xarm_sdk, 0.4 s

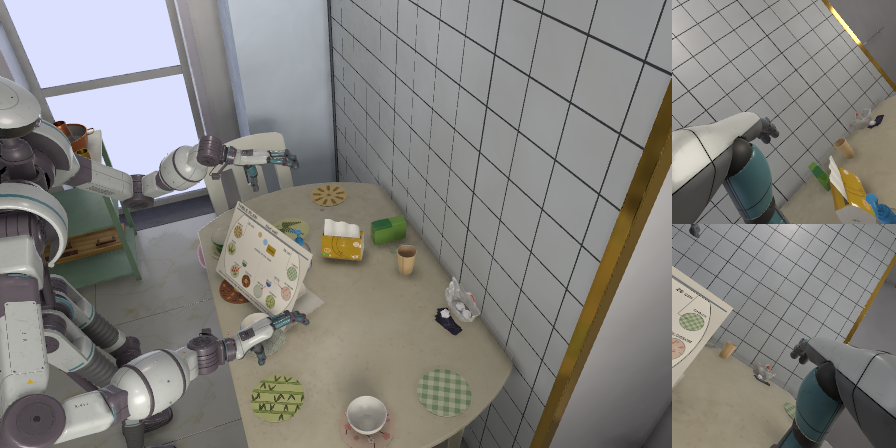R 607 -420 180, 65 5 -76, 76 6 65, 119, tips 22 -38 137, 30 152 138, 6 153 139. L 749 139 373, 54 -3 -84, -81 27 -52, 119, tips 22 32 141, 30 -146 143, 6 -146 144. Base. Camera 472 -1419 1441, 23 74 -64, 94 -33 -4
right.set_servo_cartesian([606.9, -419.9, 179.9, 139.4, -0.1, 94.2])
right.set_gripper_position(850)
right.move_thumb(21.7, -37.5, 137.1)
right.move_index(30.3, 151.9, 138.0)
right.move_middle(6.1, 153.4, 138.8)
left.set_servo_cartesian([749.4, 138.8, 372.9, -148.3, 7.1, -104.4])
left.set_gripper_position(850)
left.move_thumb(21.7, 32.1, 141.3)
left.move_index(29.9, -146.4, 143.1)
left.move_middle(5.9, -146.3, 143.6)
base.move(0.0, 0.0, 0.0)

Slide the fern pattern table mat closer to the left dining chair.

right.set_servo_cartesian([607.1, -419.8, 179.5, 139.5, 0.0, 94.2])
right.move_thumb(21.7, -37.7, 137.0)
right.move_index(30.3, 152.0, 138.0)
right.move_middle(5.3, 153.6, 138.7)
left.set_servo_cartesian([804.3, 234.1, 337.3, -164.3, 14.1, -130.7])
left.move_thumb(21.5, 31.2, 141.5)
left.move_index(29.8, -146.9, 142.2)
left.move_middle(5.8, -146.9, 143.5)
base.move(0.1, 0.0, 0.0)
